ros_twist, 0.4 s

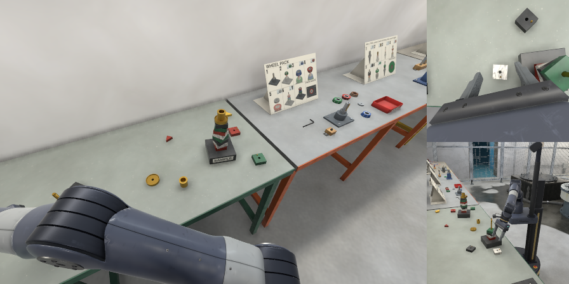R 375 638 137, 40 19 -90, 44 -90 1, 75. Base. Camera 19 135 705, 69 -18 -70, -25 -97 0

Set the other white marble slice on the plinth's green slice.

twist: {linear: {x: -0.094, y: -0.002, z: -0.152}, angular: {x: 0.01, y: -0.04, z: -0.67}}
gripper: {position: 0.075}
cmd_vel: {linear: {x: 0.000, y: 0.000}, angular: {z: 0.000}}
